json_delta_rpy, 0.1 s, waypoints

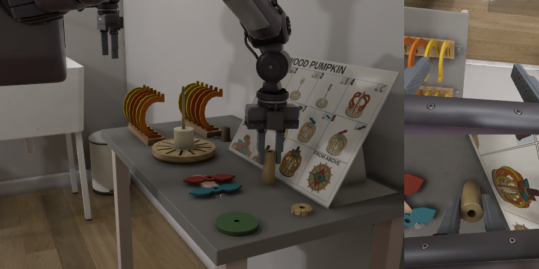R 531 -261 821, 0 0 -100, 93 -37 0, 27. L 343 380 1006, 0 0 -100, 0 100 0, 110. Base. Camera -16 -1044 1146, 42 87 -28, 90 -44 0

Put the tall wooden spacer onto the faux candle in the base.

{"right": {"position": {"x": -0.1, "y": -0.2, "z": 0.8}, "rotation": {"roll": 0.4, "pitch": -0.1, "yaw": -0.2}, "grip": 0.16}, "left": {"position": {"x": 0.1, "y": 0.2, "z": -0.3}, "rotation": {"roll": 0.0, "pitch": -0.1, "yaw": 0.0}}, "base": {"forward": -0.3, "left": -0.2, "turn_left": 0.0}}
